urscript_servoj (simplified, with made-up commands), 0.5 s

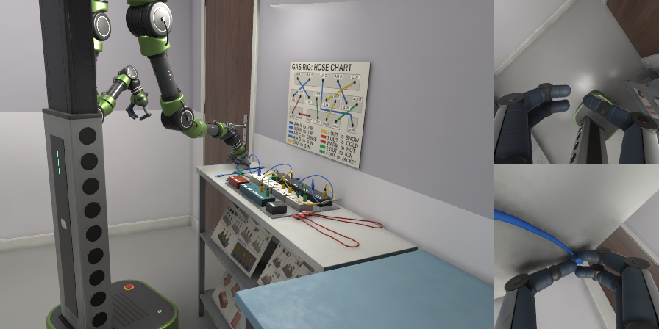R joints -11 16 65 -27 -51 -62, 681 -97 858, 54 44 -72, -25 90 36, 0, tips 0 -9 128, 12 13 132, -12 4 128. L joints 26 -14 141 27 -109 100, 358 341 1059, 11 33 -94, 48 -84 -24, 16, tips 0 17 130, 12 -16 131, -12 -16 130. Torso joints 744. Base. Camera -699 -1442 1334, 71 66 -24, 69 -72 3
right: servoj([-0.1911, 0.2719, 1.1428, -0.4632, -0.8841, -1.0804])
right: rq_move(255)
right: set_thumb([0.000, -0.009, 0.128])
right: set_index([0.012, 0.013, 0.132])
right: set_middle([-0.012, 0.004, 0.128])
left: servoj([0.4494, -0.2489, 2.4539, 0.4742, -1.9103, 1.7500])
left: rq_move(223)
left: set_thumb([0.000, 0.017, 0.130])
left: set_index([0.012, -0.016, 0.131])
left: set_middle([-0.012, -0.016, 0.130])
set_torso([0.744])
set_base([0.000, 0.000, 0.0000])

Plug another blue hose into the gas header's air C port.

right: servoj([-0.1926, 0.2590, 1.2119, -0.4464, -0.9328, -1.1084])
right: set_thumb([0.000, -0.009, 0.129])
right: set_index([0.012, 0.007, 0.128])
right: set_middle([-0.012, 0.006, 0.129])
left: servoj([0.4498, -0.2495, 2.4548, 0.4744, -1.9104, 1.7497])
left: rq_move(222)
left: set_thumb([0.000, 0.018, 0.130])
left: set_middle([-0.012, -0.015, 0.131])
set_base([0.000, 0.000, 0.0005])
